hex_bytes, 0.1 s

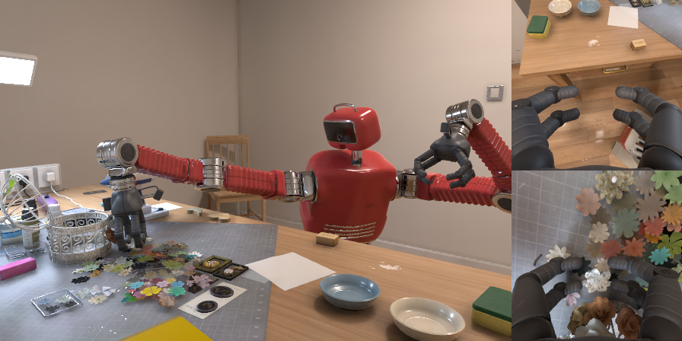R -301 331 876, 13 99 -3, 19 -6 -98, 32, tips 18 -26 130, 18 22 130, -18 27 129, -18 -29 129. L 471 185 948, -49 74 -45, -67 0 74, 48, tips 18 32 131, 18 -32 130, -18 -32 130, -18 32 130. Camera 331, 0 16 99, 100 0 0

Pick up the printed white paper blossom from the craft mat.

82D7FD7E0800800800BF08008008008008008008008008008008008008008008008008008009E6800800800800800800800800800800800800
